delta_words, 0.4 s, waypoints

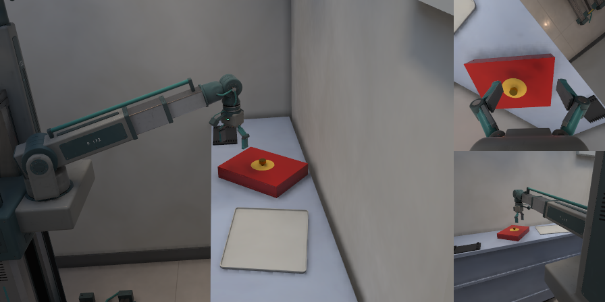R -23 782 1658, -1 100 0, -74 0 67, 96. Base. Camera 938, -3 44 90, 100 6 0

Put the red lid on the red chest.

done
